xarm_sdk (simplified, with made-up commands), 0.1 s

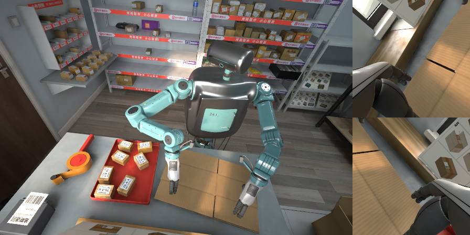R 498 -292 73, -17 1 -99, 98 -7 -17, 96, tips 15 -12 123, 21 106 124, 4 106 125. L 603 0 72, -14 9 -99, -82 55 17, 96, tips 15 12 123, 21 -106 124, 4 -106 125. Base. Camera 883 -347 797, -75 8 -66, 5 100 6
right.set_servo_cartesian([497.7, -291.8, 73.3, -170.4, 0.0, 86.1])
right.set_gripper_position(850)
right.move_thumb(15.1, -12.0, 123.1)
right.move_index(21.2, 105.7, 124.2)
right.move_middle(4.1, 106.3, 125.3)
left.set_servo_cartesian([602.6, 0.1, 71.6, 170.4, -0.2, -123.6])
left.set_gripper_position(850)
left.move_thumb(15.2, 12.0, 123.1)
left.move_index(21.2, -105.7, 124.2)
left.move_middle(4.1, -106.3, 125.3)
base.move(0.0, 0.0, 0.0)

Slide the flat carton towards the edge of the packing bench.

right.set_servo_cartesian([496.9, -292.3, 59.3, -170.4, 0.0, 86.1])
right.move_thumb(15.0, -12.0, 123.1)
right.move_index(21.2, 105.6, 124.3)
left.set_servo_cartesian([601.8, -0.4, 58.6, 170.5, 0.0, -123.7])
base.move(-0.2, -0.2, 0.0)
